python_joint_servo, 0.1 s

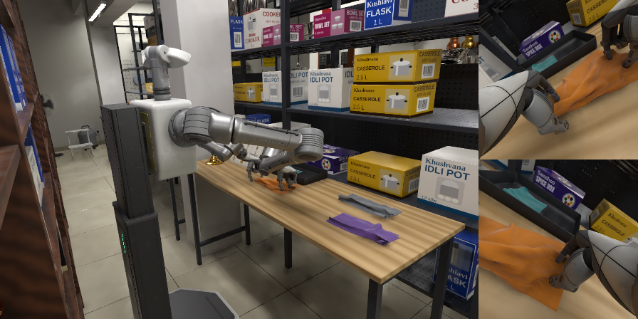R joints 68 42 -98 110 22 -65 110, 619 -55 17, 1 11 -99, 100 0 1, 19, tips 15 26 134, 16 75 136, 7 47 80, -11 44 72. L joints 48 52 -80 122 17 -71 95, 571 130 29, 2 -11 -99, -100 1 -2, 31, tips 13 -18 134, 17 -83 136, 7 -47 80, -11 -43 72. Torso joints 728. Base. Camera -339 -1153 597, 51 81 -28, 84 -54 -6
right.servo_j([1.178, 0.730, -1.706, 1.926, 0.392, -1.133, 1.916])
right.gripper.move(0.019)
right.move_thumb(0.015, 0.026, 0.134)
right.move_index(0.016, 0.075, 0.136)
right.move_middle(0.007, 0.047, 0.080)
right.move_ring(-0.011, 0.044, 0.072)
left.servo_j([0.844, 0.902, -1.388, 2.137, 0.288, -1.246, 1.660])
left.gripper.move(0.031)
left.move_thumb(0.013, -0.018, 0.134)
left.move_index(0.017, -0.083, 0.136)
left.move_middle(0.007, -0.047, 0.080)
left.move_ring(-0.011, -0.043, 0.072)
torso.move(0.728)
base.move(0.000, 0.000, 0.000)

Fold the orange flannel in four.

right.servo_j([1.167, 0.729, -1.709, 1.934, 0.370, -1.144, 1.926])
right.gripper.move(0.012)
right.move_thumb(0.016, 0.030, 0.134)
right.move_index(0.016, 0.069, 0.136)
left.servo_j([0.837, 0.902, -1.390, 2.140, 0.280, -1.247, 1.663])
left.gripper.move(0.023)
left.move_thumb(0.014, -0.024, 0.134)
left.move_index(0.017, -0.078, 0.136)
left.move_ring(-0.011, -0.044, 0.071)
